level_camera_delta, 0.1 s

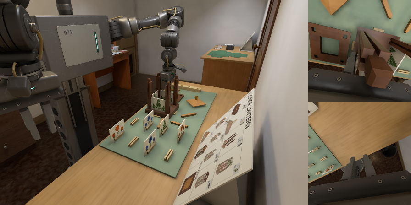R -249 226 305, 0 100 0, -69 0 -73, 22. L 78 396 909, 0 100 0, -47 0 -88, 22. Base. Camera 1312, 0 46 89, 100 1 0

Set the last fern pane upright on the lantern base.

R499500500 L500448499500492500500 B500500500
